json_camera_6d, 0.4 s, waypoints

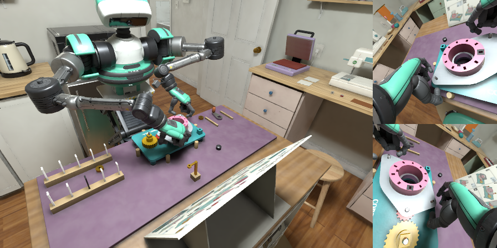R -47 76 743, -7 75 66, 98 -7 19, 30, tips 16 16 107, 16 78 108, 6 43 74, -10 40 66, -21 39 60. L -26 -33 903, -7 87 49, -96 -19 20, 30, tips 15 -16 107, 16 -78 108, 6 -43 74, -10 -40 66, -21 -39 59. Base. Camera 558, 4 -82 -57
{"right": {"position": [-0.047, 0.076, 0.743], "rotation": [-0.187, -0.656, 0.731, 0.979, -0.069, 0.189], "gripper": 0.030, "thumb": [0.016, 0.016, 0.107], "index": [0.016, 0.078, 0.108], "middle": [0.006, 0.043, 0.074], "ring": [-0.010, 0.040, 0.066], "little": [-0.021, 0.039, 0.060]}, "left": {"position": [-0.026, -0.033, 0.903], "rotation": [-0.268, 0.454, -0.850, -0.961, -0.187, 0.204], "gripper": 0.030, "thumb": [0.015, -0.016, 0.107], "index": [0.016, -0.078, 0.108], "middle": [0.006, -0.043, 0.074], "ring": [-0.010, -0.040, 0.066], "little": [-0.021, -0.039, 0.059]}, "base": [0.000, 0.000, 0.000]}

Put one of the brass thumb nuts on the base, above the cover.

{"right": {"position": [-0.080, 0.060, 0.717], "rotation": [-0.188, -0.656, 0.731, 0.979, -0.069, 0.189], "gripper": 0.030, "thumb": [0.015, 0.015, 0.108], "index": [0.016, 0.078, 0.108], "middle": [0.006, 0.043, 0.074], "ring": [-0.010, 0.040, 0.065], "little": [-0.021, 0.039, 0.060]}, "left": {"position": [0.027, -0.064, 0.885], "rotation": [-0.504, 0.311, -0.806, -0.859, -0.276, 0.431], "gripper": 0.030, "thumb": [0.015, -0.016, 0.107], "index": [0.016, -0.078, 0.108], "middle": [0.006, -0.043, 0.074], "ring": [-0.010, -0.040, 0.065], "little": [-0.021, -0.039, 0.060]}, "base": [0.000, 0.000, 0.000]}
